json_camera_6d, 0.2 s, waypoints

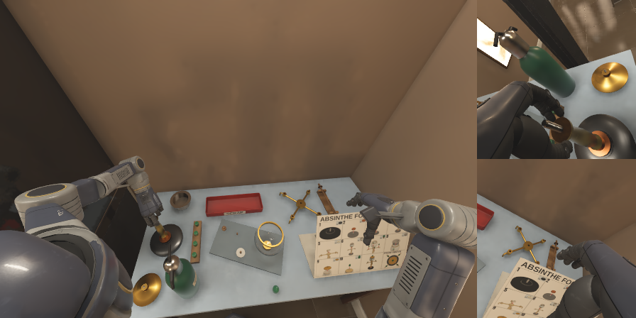R 352 180 516, 0 73 68, 11 -68 73, 96, tips 15 -12 123, 21 106 124, 4 106 125, -13 107 122, -28 104 102. L -359 250 740, 0 73 68, -54 -58 62, 34, tips 16 -22 124, 24 -71 125, 5 -71 126, -11 -43 56, -22 -42 51. Base. Head 18 43. Camera 906, 0 -73 -68
{"right": {"position": [0.352, 0.180, 0.516], "rotation": [-0.994, -0.073, 0.080, 0.108, -0.675, 0.730], "gripper": 0.096, "thumb": [0.015, -0.012, 0.123], "index": [0.021, 0.106, 0.124], "middle": [0.004, 0.106, 0.125], "ring": [-0.013, 0.107, 0.122], "little": [-0.028, 0.104, 0.102]}, "left": {"position": [-0.359, 0.250, 0.740], "rotation": [-0.843, 0.367, -0.393, -0.537, -0.576, 0.617], "gripper": 0.034, "thumb": [0.016, -0.022, 0.124], "index": [0.024, -0.071, 0.125], "middle": [0.005, -0.071, 0.126], "ring": [-0.011, -0.043, 0.056], "little": [-0.022, -0.042, 0.051]}, "base": [0.000, 0.000, 0.000], "head": [0.308, 0.746]}

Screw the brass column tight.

{"right": {"position": [0.352, 0.180, 0.516], "rotation": [-0.994, -0.073, 0.080, 0.108, -0.676, 0.729], "gripper": 0.096, "thumb": [0.015, -0.012, 0.123], "index": [0.021, 0.106, 0.124], "middle": [0.004, 0.106, 0.125], "ring": [-0.013, 0.107, 0.122], "little": [-0.028, 0.104, 0.102]}, "left": {"position": [-0.359, 0.251, 0.739], "rotation": [-0.516, 0.583, -0.628, -0.857, -0.351, 0.378], "gripper": 0.046, "thumb": [0.016, -0.016, 0.124], "index": [0.024, -0.077, 0.125], "middle": [0.006, -0.076, 0.126], "ring": [-0.011, -0.041, 0.060], "little": [-0.022, -0.041, 0.054]}, "base": [0.000, 0.000, 0.000], "head": [0.308, 0.746]}
